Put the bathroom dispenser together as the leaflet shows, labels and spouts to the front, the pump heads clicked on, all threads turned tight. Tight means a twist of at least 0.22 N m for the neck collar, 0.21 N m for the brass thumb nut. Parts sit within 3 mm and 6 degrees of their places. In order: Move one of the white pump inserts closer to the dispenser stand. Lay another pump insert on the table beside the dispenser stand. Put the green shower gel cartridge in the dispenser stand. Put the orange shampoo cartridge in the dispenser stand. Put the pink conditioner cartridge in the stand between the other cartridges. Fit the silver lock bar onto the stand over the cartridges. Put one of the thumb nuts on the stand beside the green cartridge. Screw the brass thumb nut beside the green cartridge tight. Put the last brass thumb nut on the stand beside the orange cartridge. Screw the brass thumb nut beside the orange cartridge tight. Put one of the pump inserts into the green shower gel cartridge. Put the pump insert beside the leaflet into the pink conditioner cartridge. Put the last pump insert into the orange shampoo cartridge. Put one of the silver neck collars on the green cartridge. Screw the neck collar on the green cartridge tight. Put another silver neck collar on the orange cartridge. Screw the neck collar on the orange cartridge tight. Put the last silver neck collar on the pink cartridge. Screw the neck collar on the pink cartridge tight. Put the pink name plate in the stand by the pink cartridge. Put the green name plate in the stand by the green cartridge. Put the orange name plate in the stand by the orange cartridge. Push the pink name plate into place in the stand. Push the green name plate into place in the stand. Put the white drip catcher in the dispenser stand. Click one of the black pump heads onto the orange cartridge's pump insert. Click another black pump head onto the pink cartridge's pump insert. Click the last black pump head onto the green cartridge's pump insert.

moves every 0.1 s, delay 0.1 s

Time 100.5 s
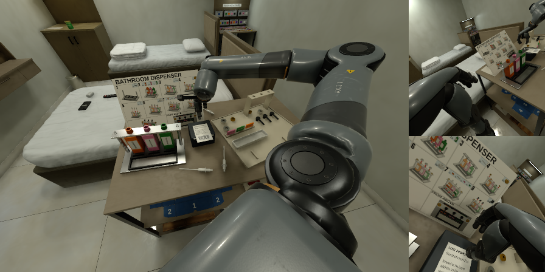C548 R496609383500600499487500599040t517518624i526575625m506575624r487540567e580534328 L343568287534594505485511402096t517513622i529394623m506393625r482393621e379561204 E462548

R548521523500501500500
R548521523500502500500
R548520524
R547520524
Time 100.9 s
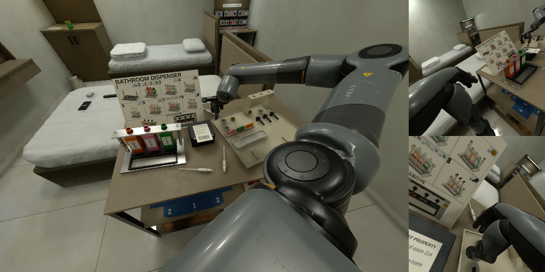C548 R517618393500600499489501599040t517518624i526575625m506575624r487540567e587534322 L343568287534594505485511402096t517513622i529394623m506393625r482393621e379561204 E462548

R545519523500501500500
R542517521
R533513516501501500500
R523509511
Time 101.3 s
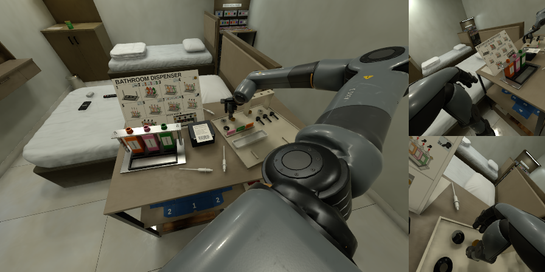C548 R537627403500600499491501600040t517518624i526575625m506575624r487540567e589534320 L343568286534594505485511402096t517513622i529394623m506393625r482393621e379561204 E462548

R512505506
hold
hold
hold
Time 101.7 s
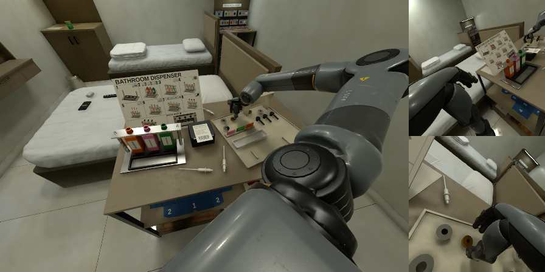C548 R543629406500600499491500600040t517518624i526575625m506575624r487540567e589535320 L343568287534594505485511402096t517513622i529394623m506393625r482393621e379561204 E462548

hold
hold
R500510499
R500519499
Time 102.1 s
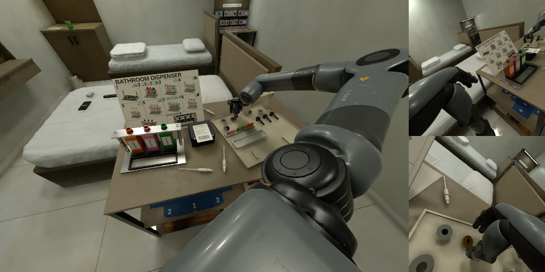C548 R543630406499600500491500600040t517518624i526575625m506575624r487540567e589535320 L343568287534594505485511402096t517513622i529394623m506393625r482393621e379561204 E462548

R500521499499501500500
R500516499e494503507
R500508500
hold
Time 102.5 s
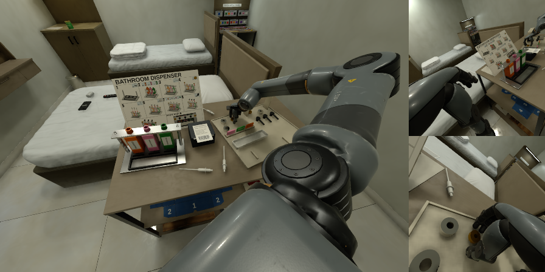C548 R543638406499600499492501600040t517518624i526575625m506575624r487540567e587538322 L343569286534594505485511402096t517513622i529394623m506393625r482393621e379561204 E462548

R500500499
hold
Rt500503500i500497500m500498500
Rt500505500i500495500m500495500
Rt500505500
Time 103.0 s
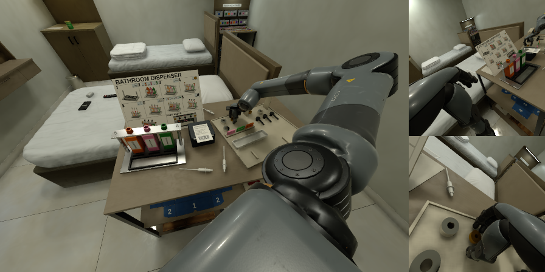C548 R543638406499600499492501600040t517518624i526575625m506575624r487540567e587538323 L343569286534594505485511402096t517513622i529394623m506393625r482393621e379561204 E462548

Rt500505500i500495500m500495500
Rt500504500i500495500m500495500
Rt500504500i500495500m500495500
Rt500504500i500495500m500495500
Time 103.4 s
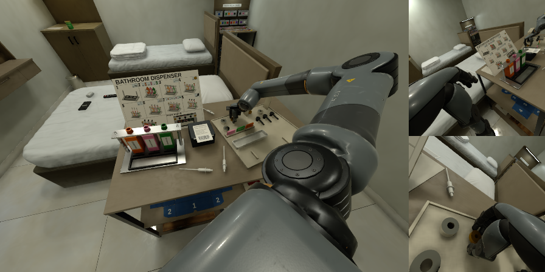C548 R543638406500600499492501600028t517524624i525568625m506569624r487540567e587538323 L343569287534594505485511402096t517513622i529394623m506393625r482393621e379561204 E462548

Rt500504500i500495500m500495500
Rt500499500i499495500m500495500
Rt501509498i500496499m500497499r500500499
Rt502519494i499492497m500493496r500500497
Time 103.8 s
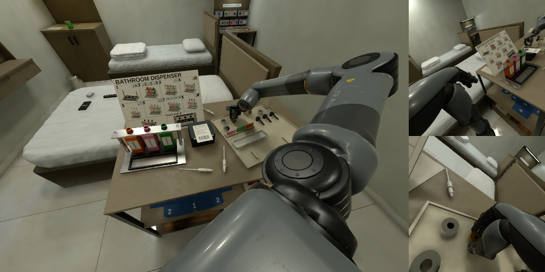C548 R543638406499600499492501600021t517526624i525564625m506564625r487540567e587538323 L343569287534594505485511402096t517513622i529394623m506393625r482393621e379561204 E462548

Rt503528490i499490496m500491495
R500498500i499489496m500490495r500500497
R498489498500499500500i499487495m500488495r500500497
R493480495500498500500t502524492m500487495r500500497
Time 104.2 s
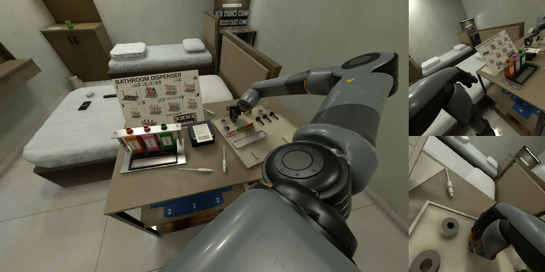C548 R543638406500600499492501600018t517530623i525564625m506564624r487540564e587538323 L343569286534594505485511402096t517513622i529394623m506393625r482393621e379561204 E462548

R482475488500495500500i499486496r500500497
R470474480500492500500
R461473475500489500500i499487496r500500497
R458472473500488500500
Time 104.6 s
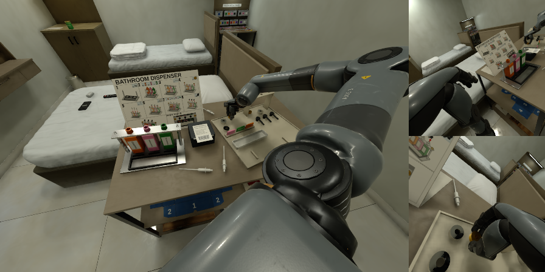C548 R535628401499600499485501599018t516529623i525563625m506564624r487540561e589534319 L343569287534594505485511402096t517513622i529394623m506393625r482393621e379561204 E462548

R457470472500488500500
R456470472500488500500r500501498
R456470472499487500500
R457470472499487500500
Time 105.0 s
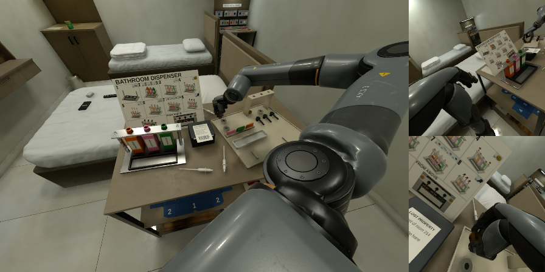C548 R516615389500600500467500594018t516529623i525563625m506564624r487541558e590531317 L343569287534594505485511402096t517513622i529394623m506393625r482393621e379561204 E462548

R456471472500488500500t504525492r500501499
R454474471500488500500
R453479470499487500500
R452485469499487500500
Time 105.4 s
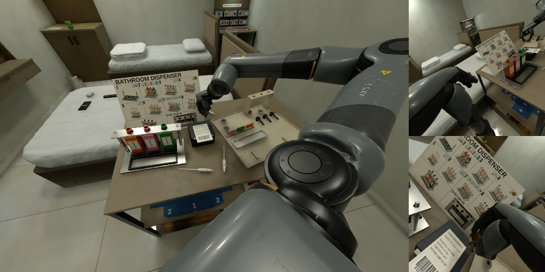C548 R496602376500600500450500586018t516529623i525563625m506564624r487542557e588531320 L343569287534594505485511402096t517513622i529394623m506393625r482393621e379561204 E462548

R452491470500488501500e478501520
R455496471500489501500e474503521
R466503478500492500500e479505517
R480509486500495500500
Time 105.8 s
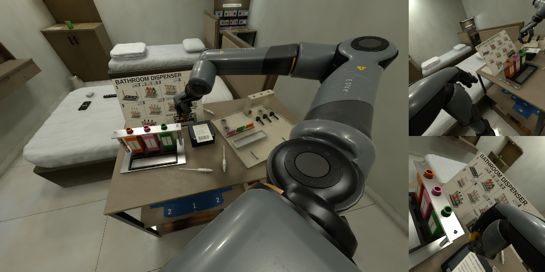C548 R476598363500600499434500575018t517529623i525563625m506564624r487542556e578532328 L343569287534594505485511402096t517513622i529394623m506393625r482393621e379561204 E462548

R491506495
R498502499
hold
hold
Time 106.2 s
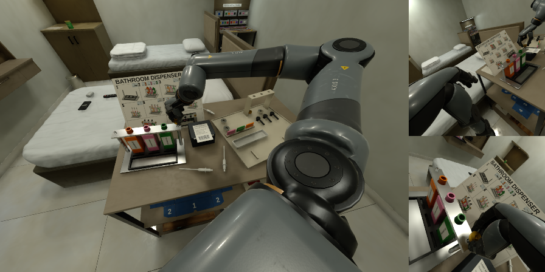C548 R470600359500600499431500572018t517529623i525563625m506564624r487542556e574533331 L343568286534594505485511402096t517513622i529394623m506393625r482393621e379560204 E462548

hold
R499504500499500501500
R499508500498500501500
R500509500
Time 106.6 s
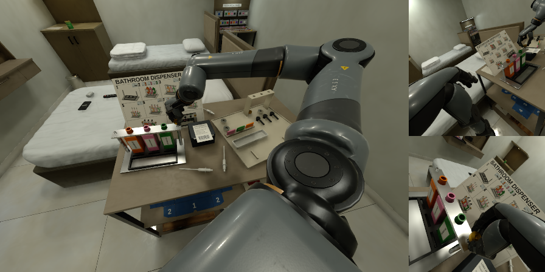C548 R470601359499600499431500572018t517529623i525563625m506564624r487542556e574534331 L343568287534594505485511402096t517513622i529394623m506393625r482393621e379560204 E462548

R500507499
R500504499
hold
hold
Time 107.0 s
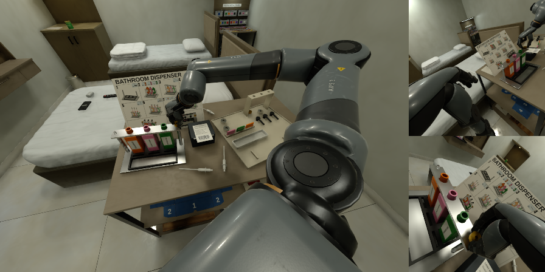C548 R470604359499600498431501572018t517529623i525563625m506564624r487542556e574534332 L343568287534594505485511402096t517513622i529394623m506393625r482393621e379560204 E462548

hold
R501500499500513499500t504523492i499489496m500489495r500501500
R502499499501528499500t503521493m500490496
R501500499501540499500t503520494i499489497
R500500499500549499500t502519494
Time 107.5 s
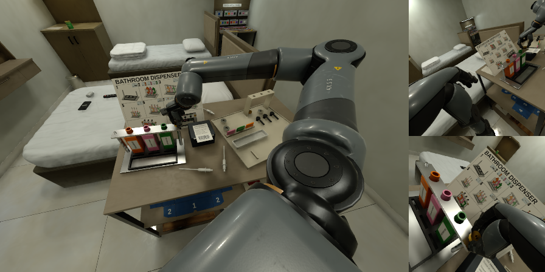C548 R470603359499600498447501585018t517529623i525564625m506564624r486543556e571534333 L343568286534594505485511402096t517513622i529394623m506393625r482393621e379560204 E462548

R500499499500552499500t502518494i499489497m500490496
R499500499501553499500e450506517
R499500499501553499500t502517494
R500500499500553499500e454504508
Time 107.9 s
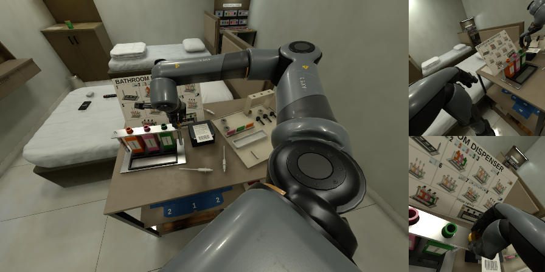C548 R470604359499600499520501598018t517529623i525564625m506564624r486543556e553537341 L343569286534594505485511402096t517513622i529394623m506393625r482393621e379560204 E462548

R499500499499552499500e455491502
R499500499499552499500e457482497
R499500499500553499500e462481494
R499500499500553500500e468484493
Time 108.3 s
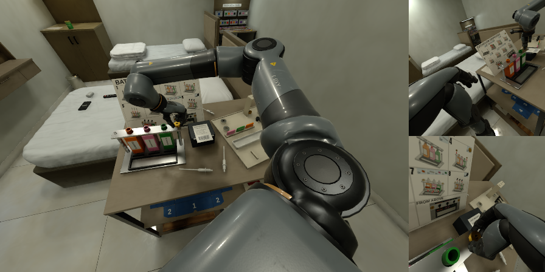C548 R470604359500600500584500554018t517529623i525564625m506564624r486543556e534535342 L343569286534594505485511402096t517513622i529394623m506393625r482393621e379561204 E462548

R499500499500552500500e474485492
R499499500500552500500t502517496i499490497m500491497e481492494
R499499500500551500500 L500499499
R499499500500551501500
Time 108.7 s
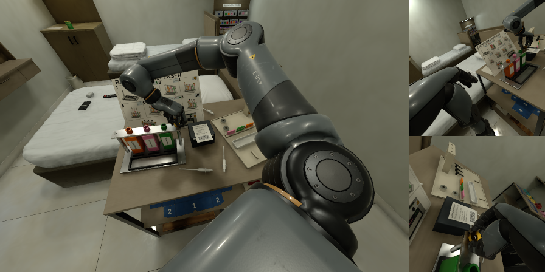C548 R470604360501600501597499477018t517529623i525564625m506564624r486543556e522529339 L343569287534594505485511402096t517513622i529394623m506393625r482393621e379561204 E462548

R499500501499552501500
R499500501499552501500e519509505
R500500500500552501500
R500500500500552500500 L499501500
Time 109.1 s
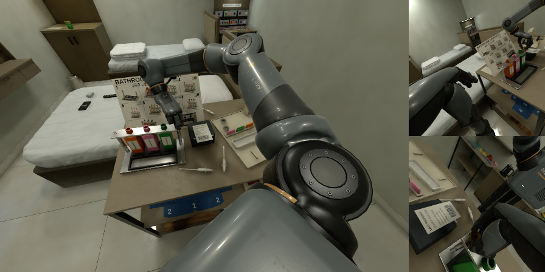C548 R470604360502600500552499415018t517530624i525565625m506565625r486543556e526534342 L342568286534594505485511402096t517513622i529394623m506393625r482393621e379560204 E462548

R500500501500552501500
R501500501500552501500
R501500500500552501500
R500500500500552500500
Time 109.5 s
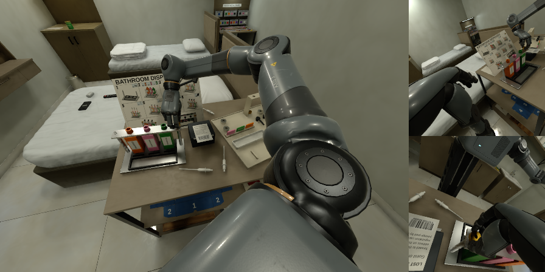C548 R470604360502600500475500403018t518529624i525564625m506564625r486543556e543535342 L342568287534594505485511402096t517513622i529394623m506393625r482393621e379561205 E462548

R500500500500552500500
R501500500500552501500
R501500500500552501500
R500500500500551500500t500516495
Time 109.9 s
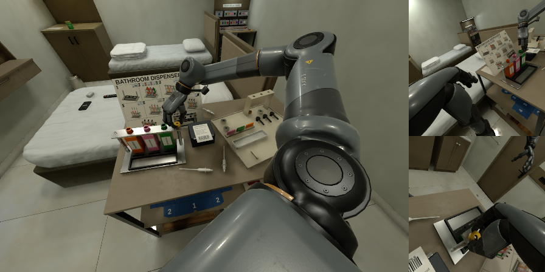C548 R470604359501600499413501450018t518529624i525564625m506564625r486543556e563532337 L342568287534594505485511402096t517513622i529394623m506393625r482393621e379561205 E462548

R500500500500543500500
R500500500500533501500e509487490
R500500500500518501500
R500500500500506500500
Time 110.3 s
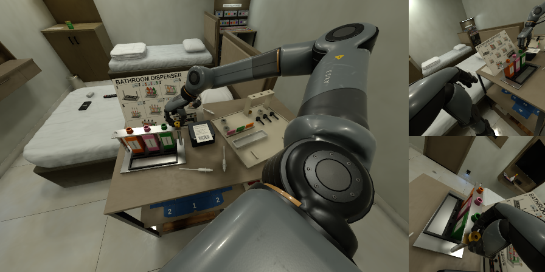C548 R470604359500600499401500513019t516529624i525564625m506564625r486543556e572527331 L342568287534594505485511402096t517513622i529394623m506393625r482393621e379561205 E462548

Rt503517495
hold
Rt502513496i500493498m500493497
R501500501500499500500t500504499i500498499m500498499
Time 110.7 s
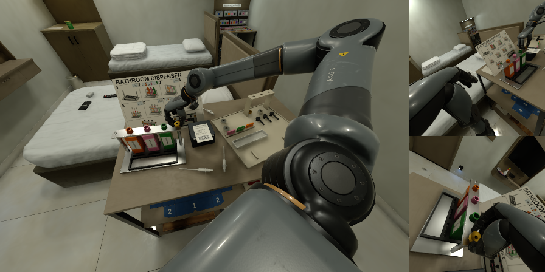C548 R470604359500600499402500518019t516529624i525563625m506564625r486543556e572526330 L343569287534594505485511402096t517513622i529394623m506393625r482393621e379561204 E462548

R501500501500498500500t500499500i500501500m500501500
R501500501500497500500t500499500i500501500m500501500
R501500501500495500500t500498500i500501500m500502500
R501500501500487500500t499498500i500502500m500502500
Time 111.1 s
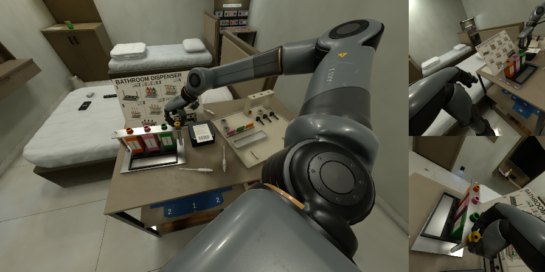C548 R471604359500600499401500515022t516527624i525565625m506566625r486543556e572526330 L343569287534594505485511402096t517513622i529394623m506393625r482393621e379561204 E462548

R501500501500476500500t500494500i501506500m500506500r500499502
R500501501500462499500t500496500m500505500r500499505
R500501500500451500500i500504500m500503500r500499505
R499500500500446501500i500501500r500499505
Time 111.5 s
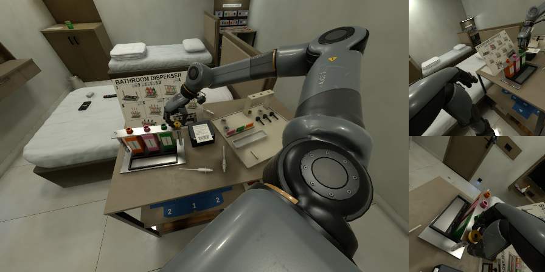C548 R471604359501600499402501479031t516523624i526570625m506571625r487542558e569530333 L342568287534594505485511402096t517513622i529394623m506393625r482393621e379561204 E462548

R498499501500445501500t501500500r500499505e457509518
R499500501501445500500i500499500r500499504
R499499500501445500500r500499503
R499500500501446499500
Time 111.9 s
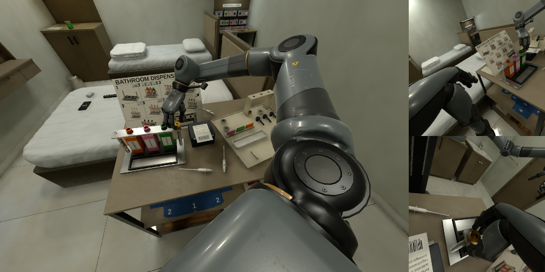C548 R471604360500600499449499414033t517522624i526572625m506571625r487541565e552535341 L342569286534594505485511402096t517513622i529394623m506393625r482393621e379561204 E462548

R499500500501446499500r500500501
R499500500501445499500r500500501e455498499
R499500500502445499500
R500499499502445499500
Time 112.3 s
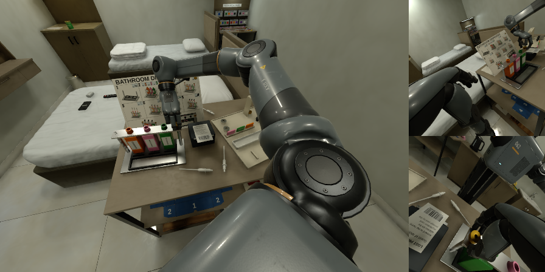C548 R470604360500600499529499404032t517522624i526571625m506571625r487540566e532536343 L342569286534594505485511402096t517513622i529394623m506393625r482393621e379561204 E462548

R500499499501445499500
R500500500501445500500e486482493
R500500501502445500500
R500499500502445500500
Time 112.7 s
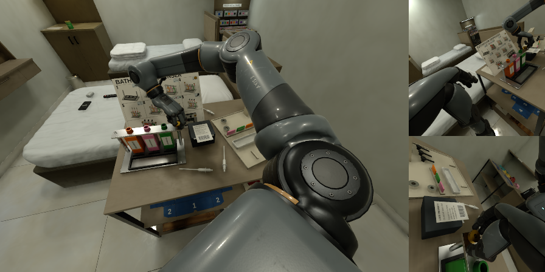C548 R470604359500600499591499458032t517522624i526571625m506571625r487540567e523531340 L343568286534594505485511402096t517513622i529394623m506393625r482393621e379560204 E462548

R501499500501445500500
R501499500501446500500
R501500499501446500500
R501500499500446500500e529482495
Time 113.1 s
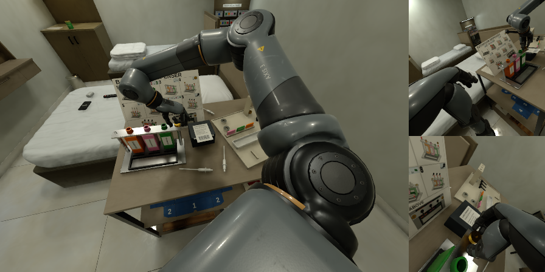C548 R470604360500600500592500539032t517522624i526571625m506571625r487540567e527523338 L343568287534594505485511402096t517513622i529394623m506393625r482393621e379560205 E462548

R501499499500446500500
R501499499500446500500
R501500499500448500500
R501500500500455500500
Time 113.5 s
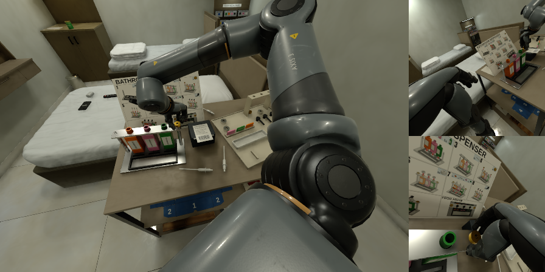C548 R470604359500600500533500594032t517522624i526571625m506571625r487540567e543517337 L343568287534594505485511402096t517513622i529394623m506393625r482393621e379560205 E462548

R501500500500466500500
R501500500500481501500e519499494
hold
hold
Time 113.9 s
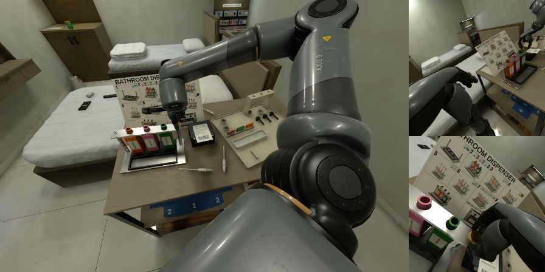C548 R470604359500600500481500598032t517522624i526571625m506571625r487540567e556518334 L342568286534594505485511402096t517513622i529394623m506393625r482393621e379560204 E462548

hold
R501501501500501499500t500503500i500496500m500496500
R501501501500502499500t500506500i499494500m500494500
R500500500500502500500i499493500
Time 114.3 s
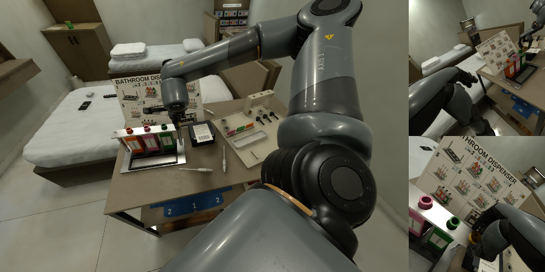C548 R470604359500600500481500598031t517523624i526570625m506571625r487540567e557518334 L342568287534594505485511402096t517513622i529394623m506393625r482393621e379560204 E462548

R500500500500502500500t500505500i499493500m500494500
R500500500500503500500t500501500i500498500m500494500
R500500499500505500500t500499500i500499499m500494500
R500500499500513500500t500504499i499494499m500498499
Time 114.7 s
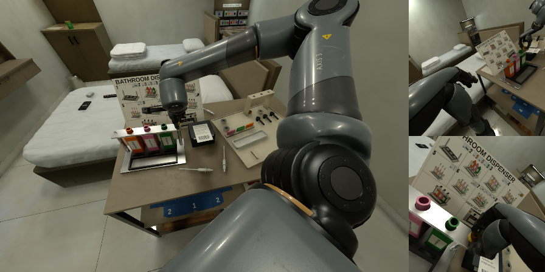C548 R470604359500600500485500599021t517527624i525565626m506564625r487540567e556518334 L343568287534594505485511402096t517513622i529394623m506393625r482393621e379560204 E462548

R500500499500523500500t501512497i499490497m500496497r500500498
R499501499500537500500t502519495i499487497m500493496r500500497
R499501499500549500500t503520494i499487496m500491496
R499500500500554500500r500500497
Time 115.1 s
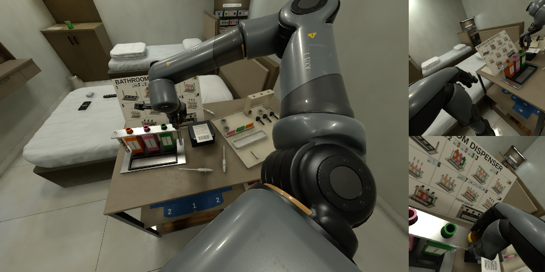C548 R470604359500600500520500598019t516527624i525564625m506563624r487540565e546517336 L342568287534594505485511402096t517513622i529394623m506393625r482393621e379560204 E462548

R499500500500555499500r500500497
R498500501500555499500e463513503
R499500501500555500500r500500497
R499500501500555500500
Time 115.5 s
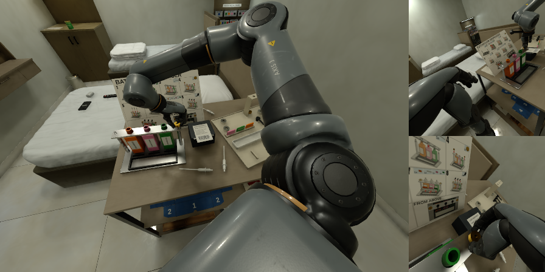C548 R470604359501600501586499552018t516528623i525564625m506562624r487540562e528522338 L342568287534594505485511402096t517513622i529394623m506393625r482393621e379560204 E462548

R499500502500555500500
R499500502500554500500r500501497
R500500502500555501500e500516505
R500500502501555501500
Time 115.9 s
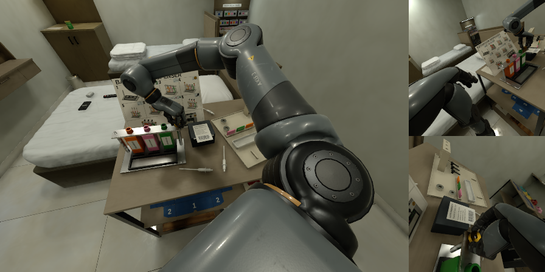C548 R470604360502600501596498471018t516529623i525564625m506563625r487541559e522531340 L342568287534594505485511402096t517513622i529394623m506393625r482393621e379560204 E462548

R500500503501555500500
R501500503500555501500t504518495r500501499
R501500503500555501500
R501500503500555501500
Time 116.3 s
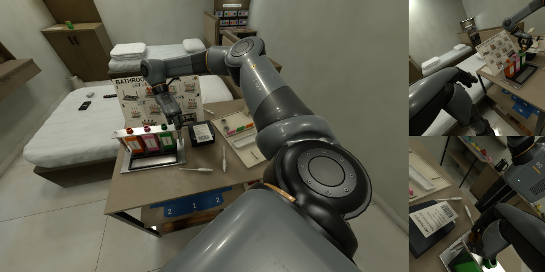C548 R470604360502600500543499410018t516529623i525564625m506563625r487542557e529536343 L342569287534594505485511402096t517513622i529394623m506393625r482393621e379561205 E462548

R502500502500555501500e546496498
R502500502501556501500
R502500502501556500500
R502500501500555501500
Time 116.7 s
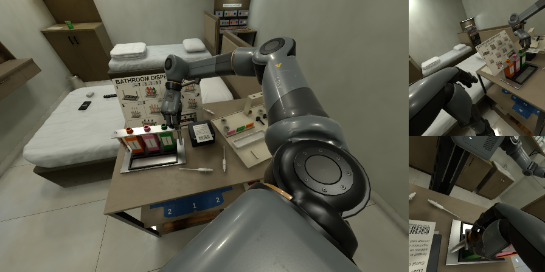C548 R470604359503600500463501407018t517529623i525564625m506562624r486542556e547535342 L343568287534594505485511402096t517513622i529394623m506393625r482393621e379560204 E462548

R502500501500555501500
R502500501501556501500e541486480
R502500500501554501500
R502500499501546501500
